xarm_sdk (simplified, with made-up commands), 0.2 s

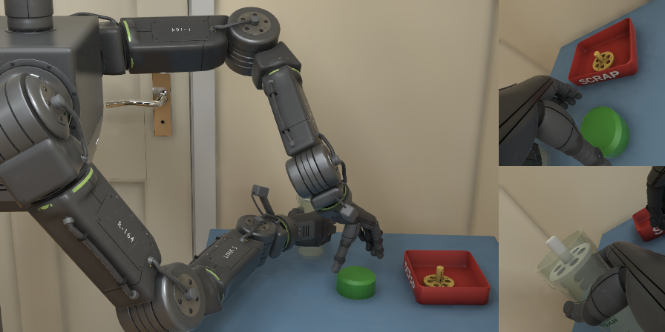R 494 242 897, 17 97 -16, 98 -17 1, 25, tips 13 16 103, 18 56 104, 4 51 104, -10 59 101, -21 68 92. L 546 76 878, 0 0 -100, -84 -54 0, 81, tips 12 10 103, 18 -88 104, 3 -88 105, -11 -89 102, -23 -86 87. Base. Camera 287 -1091 1466, 6 94 -34, 100 -6 1
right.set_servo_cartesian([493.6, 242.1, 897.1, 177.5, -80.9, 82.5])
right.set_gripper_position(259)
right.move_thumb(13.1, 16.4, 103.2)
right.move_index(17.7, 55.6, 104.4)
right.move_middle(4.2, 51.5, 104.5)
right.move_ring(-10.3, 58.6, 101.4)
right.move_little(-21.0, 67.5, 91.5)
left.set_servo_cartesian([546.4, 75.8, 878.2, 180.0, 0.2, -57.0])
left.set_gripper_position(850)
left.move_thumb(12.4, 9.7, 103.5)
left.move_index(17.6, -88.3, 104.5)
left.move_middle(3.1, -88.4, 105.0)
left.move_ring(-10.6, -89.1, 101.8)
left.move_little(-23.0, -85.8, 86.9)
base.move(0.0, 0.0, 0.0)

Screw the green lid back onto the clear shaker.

right.set_servo_cartesian([493.9, 241.4, 892.7, 178.7, -80.9, 81.2])
right.set_gripper_position(99)
right.move_thumb(12.1, 40.9, 97.1)
right.move_index(17.3, 39.5, 99.5)
right.move_middle(4.3, 46.5, 102.5)
right.move_ring(-11.0, 53.5, 99.3)
right.move_little(-23.2, 65.9, 91.5)
left.set_servo_cartesian([547.7, 74.7, 870.6, 179.9, 0.2, -55.7])
left.move_thumb(12.5, 9.2, 103.7)
left.move_index(17.6, -88.5, 104.8)
left.move_middle(3.2, -87.9, 105.8)
left.move_ring(-10.4, -88.8, 101.8)
left.move_little(-23.3, -86.7, 86.5)
base.move(0.1, -0.1, 0.0)
